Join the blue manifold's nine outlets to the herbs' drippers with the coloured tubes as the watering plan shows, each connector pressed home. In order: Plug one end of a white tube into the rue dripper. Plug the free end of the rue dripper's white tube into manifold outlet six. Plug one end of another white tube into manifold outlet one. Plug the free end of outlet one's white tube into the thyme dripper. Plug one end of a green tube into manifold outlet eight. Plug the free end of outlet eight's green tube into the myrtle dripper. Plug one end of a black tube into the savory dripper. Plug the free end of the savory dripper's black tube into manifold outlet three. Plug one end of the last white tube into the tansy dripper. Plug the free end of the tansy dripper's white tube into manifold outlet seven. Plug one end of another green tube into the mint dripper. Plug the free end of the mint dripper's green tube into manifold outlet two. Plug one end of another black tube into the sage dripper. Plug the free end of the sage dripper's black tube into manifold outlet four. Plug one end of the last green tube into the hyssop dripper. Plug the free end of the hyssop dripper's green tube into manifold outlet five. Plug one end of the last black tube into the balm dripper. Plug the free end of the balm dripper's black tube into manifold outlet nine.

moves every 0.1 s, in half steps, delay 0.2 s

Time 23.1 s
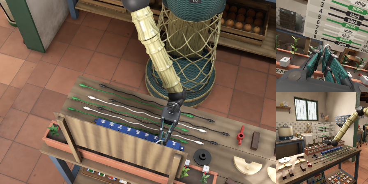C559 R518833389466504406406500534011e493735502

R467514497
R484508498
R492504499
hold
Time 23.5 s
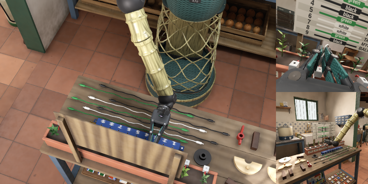C559 R509836387466504406406500534011e489737502

hold
hold
hold
hold
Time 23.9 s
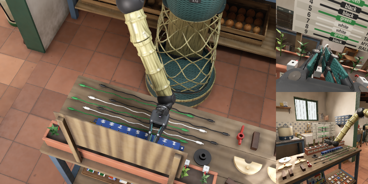C559 R509836387466504406406500534011e489737502

hold
hold
hold
hold
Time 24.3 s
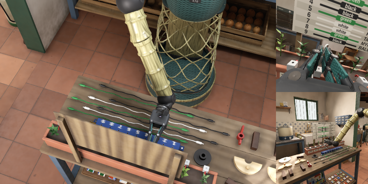C559 R509836387466504406406500534011e489737502

hold
R500500500
R494504500
R489510500
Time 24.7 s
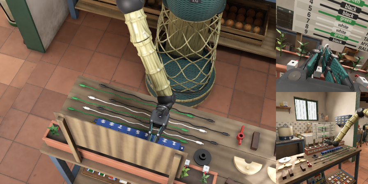C559 R509836387466504406406500534011e489737502

R492512499
R498514499
R502514501
R502516501
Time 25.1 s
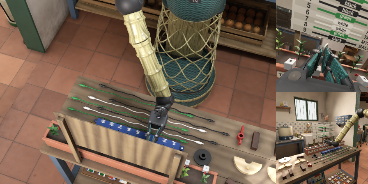C559 R507839387466504406406500534011e488740502

R500510500
hold
hold
hold
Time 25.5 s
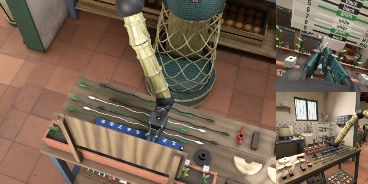C559 R507841387466503406406500534011e488741501

R500510500
R500518500
R499520502
R500522500
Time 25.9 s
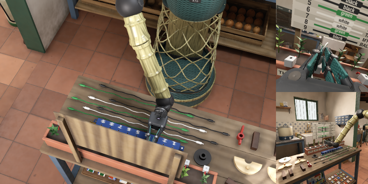C559 R507841387466503406406500534011e488742501

R500522500
R500514500
R500506500
R500500500
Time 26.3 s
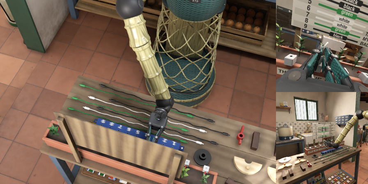C559 R507843387466502406406500534011e488744501

hold
hold
hold
hold
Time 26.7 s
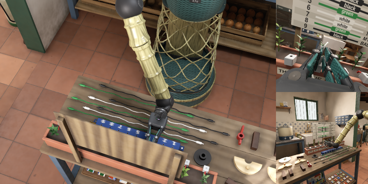C559 R507843387466504406406500534011e488743501

hold
hold
hold
hold
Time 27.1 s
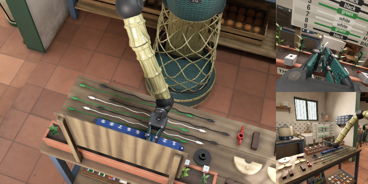C559 R507843387466504406406500534011e488743501

hold
hold
hold
R500500500500500500513
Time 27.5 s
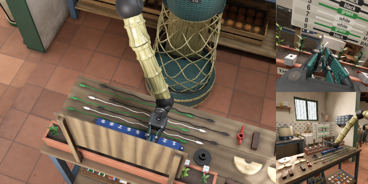C559 R507843387466504406406500534011e488743501

hold
hold
hold
R501498503e506494500
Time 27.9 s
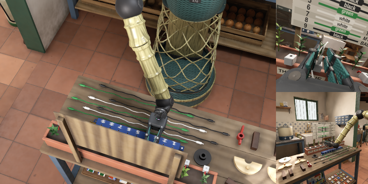C559 R507843387466504406406500534024e488743501

R508498518
R515498540
R524496562
R529494579e501472509
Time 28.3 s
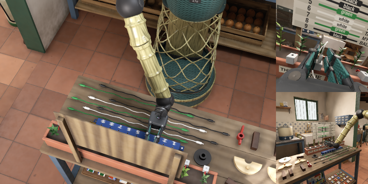C559 R509843391466504406406500534024e488741502

R533496589e505470508
R536496594e505474508
R533492597e500474511
R524486596e498472512
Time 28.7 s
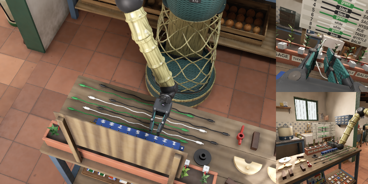C559 R516841411466504406406500534024e488735504

R513476586e494468515
R505472574e489468517
R498474557e487470517
R496480541
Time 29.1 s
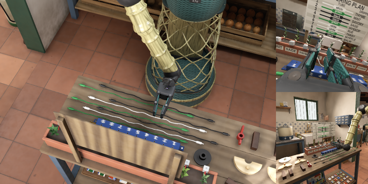C559 R519837430466504406406500534024e486728507

R496486522
hold
hold
hold
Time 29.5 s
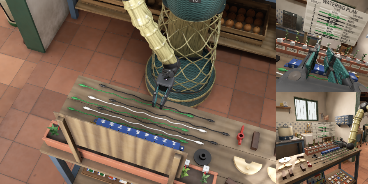C559 R518834435466504406406500534024e485725509

R486500503514496509533
R472502507526490516500
R469500510531488515500
R468500507531490515500e496440539
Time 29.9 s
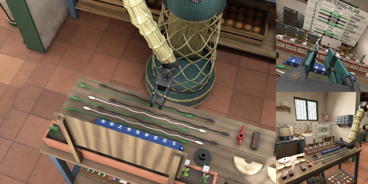C559 R516834436468509406405494532038e485723510

R464500506532490516500e500440540
R463500508532488516500e498442542
R458500510531488514500e495444543
R453502511534488512500
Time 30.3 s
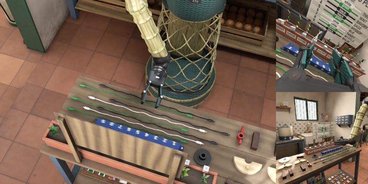C559 R507834437474529408405474518057e483707521

R452502510534488512500
R449500511532488512500
R447500510532486512500e509454539
R445500512534486512500
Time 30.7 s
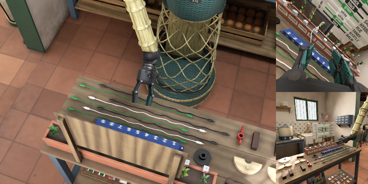C559 R496835440479548415407462501057e481697530

R444500514533486510500
R442500513533484510500
R436500513533482508500
R436500513531482507500
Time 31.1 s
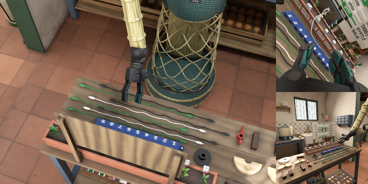C559 R483835443484566427412457480057e483689538

R435500515529482508500
R433500514529480508500
R431500513530480507500
R429504512530480507500
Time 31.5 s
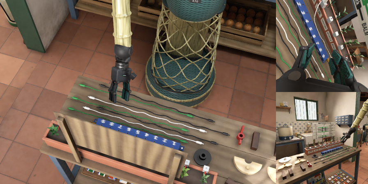C559 R469835446490581442419459458057e481686542

R428508505530478507500
R429514497528476506500
R434522482526476505500e471538474
R438530473525476507500e474550461
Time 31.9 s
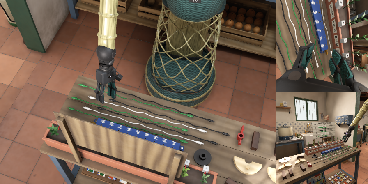C559 R453837447495591459430467436057e476689542

R441534463525476507500e477560453
R444536460525474507500e480566450
R445538459523474508500e483572449
R447540459521474508500e482576451
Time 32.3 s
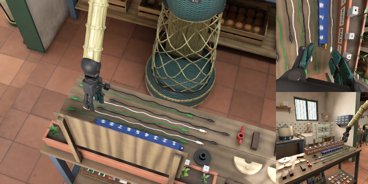C559 R439845439497597477446479418057e470702532

R453546466519476507500e486576452
R461548473516480508500e491570456
R476538483511486506500e494550470
R491526490e497530484
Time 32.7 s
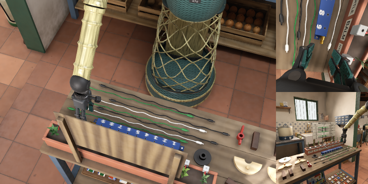C559 R429853433495599491461489408057e467715524

R497514497
R498508499
R501502498
hold
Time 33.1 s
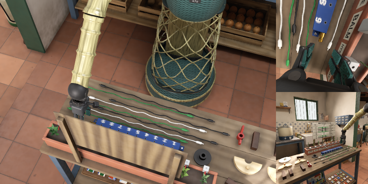C559 R427859431494600493466492407057e465723519

hold
hold
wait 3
R502498501
hold
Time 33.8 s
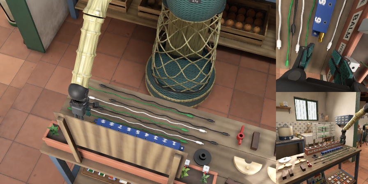C559 R427859430494600493465491407057e466723519

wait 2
R497514501
R496530501
R494538498
R494538493
R495530492
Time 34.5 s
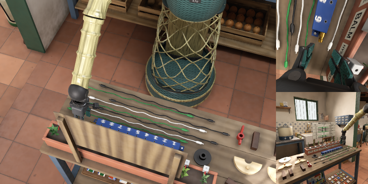C559 R426864430494600493465491407057e465727518

R497524490
R499518491
R501518498
R500512500
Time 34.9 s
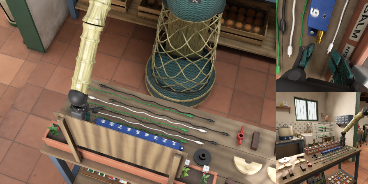C559 R425870429494600493465491407057e464732516

R500508500
hold
hold
hold
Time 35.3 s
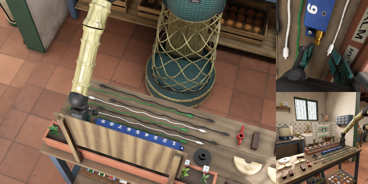C559 R425873428494600493465491407057e464735515

R500502500
R500504500
hold
hold
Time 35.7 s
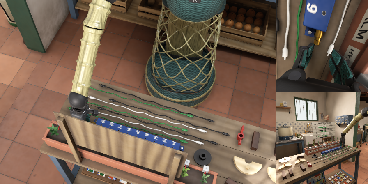C559 R425874428494600493465491407057e464735514

R502502501500500500460
R502502501500500500460
R500502500500500500460
R500502500499500502465
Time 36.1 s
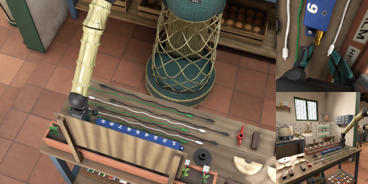C559 R425873428494600493466492406035e464735515

hold
hold
R497496501500500500500
R491494507503500499500
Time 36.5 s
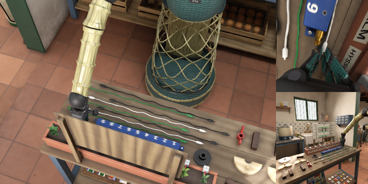C559 R425874428493600493466491406011e464735514

R482492515505500498500
R473494522507500498500
R467496526507500498500
R464498527505500498500
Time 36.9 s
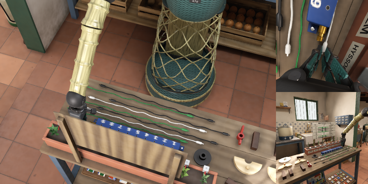C559 R421873431495600497466495406011e462735516

R463500525505500498500
R464500523505500498500e474510514
R470502519504500499500e476510513
R480504514
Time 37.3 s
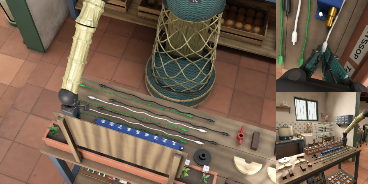C559 R413873437497600501466499406011e456736519

R488504509
hold
hold
R500498500
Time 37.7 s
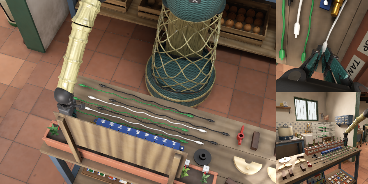C559 R410873439496600502466500406011e454738520

hold
R502486501
R508464503
R513440505
R521420508
R529410515500506500500
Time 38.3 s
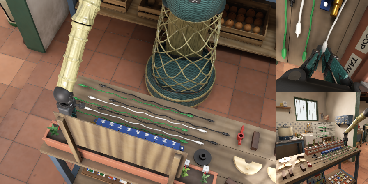C559 R410870439496600501465500406011e455735521

R537410526502512501500
R545414535503516499500e530416534
R548420543503516499500
R553424547503516499500
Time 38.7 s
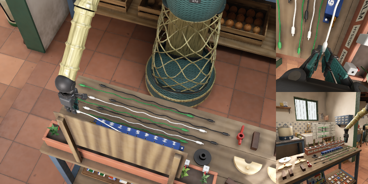C559 R417850443496600501460499408011e462713528

R555426548503518499500
R559428547503518499500
R565434549502516501500
R572442548500516500500e555432541
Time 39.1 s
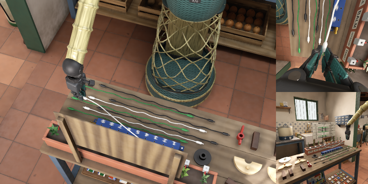C559 R428833453497600502448500414011e472695537

R577448545501518498500e554440539
R580454544503518499500e562444535
R580456542503516499500
R575460540503514499500
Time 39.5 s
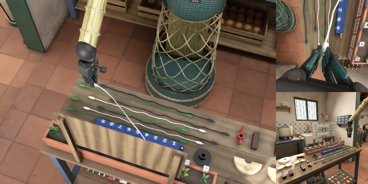C559 R444820464497600502438499422011e485681546

R563466536501512498500
R550474527501510498500
R534482517503506499500
R520490509503504499500
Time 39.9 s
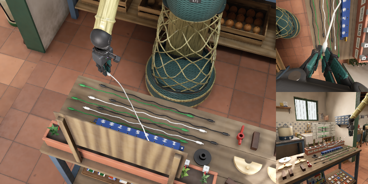C559 R459812472497600502430499429011e497672553

R509496503500502500500
hold
hold
hold
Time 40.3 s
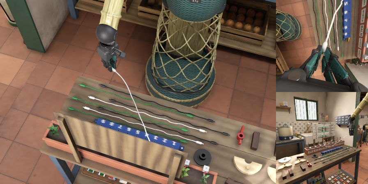C559 R462810474497600503428500430011e500671554

R506476502
R512448509
R518422515e517468551
R524410517
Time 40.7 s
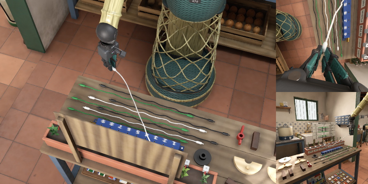C559 R463805474497600503428500430011e502668557

R522404516
R520408516
R519420513
R516436510e512484538
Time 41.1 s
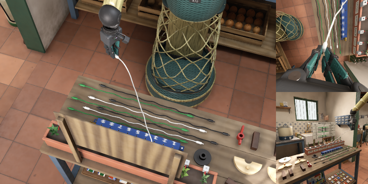C559 R468785478497600502428499430011e509661571

R509458505e503490527
R503476503
R504488501
hold
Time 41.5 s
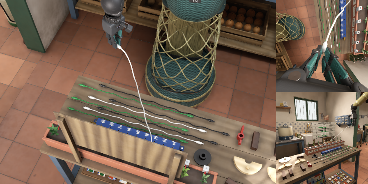C559 R470774480497600503428500430011e511658577

hold
hold
hold
hold
